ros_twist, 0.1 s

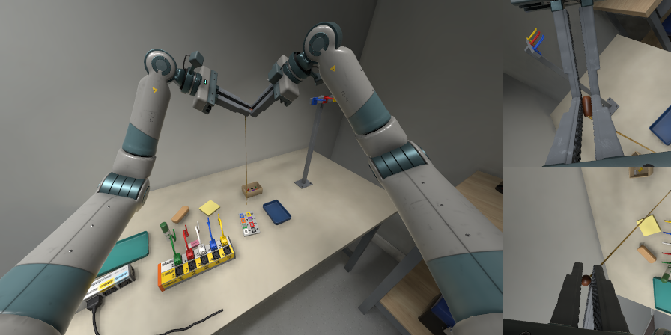R 726 -10 495, 44 58 -69, -84 -1 -55, 13. L 723 17 499, 32 -82 -48, -84 -1 -54, 13. Base. Head 0 33. Camera 146 0 645, 84 0 -55, 0 -100 0

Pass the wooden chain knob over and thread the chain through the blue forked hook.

right_twist: {linear: {x: 0.003, y: 0.001, z: 0.000}, angular: {x: 0.00, y: 0.00, z: 0.00}}
right_gripper: {position: 0.010}
left_twist: {linear: {x: 0.000, y: 0.000, z: 0.000}, angular: {x: 0.00, y: 0.00, z: 0.00}}
left_gripper: {position: 0.010}
cmd_vel: {linear: {x: 0.000, y: 0.000}, angular: {z: 0.00}}
head: {pan: 0.00, tilt: 0.00}
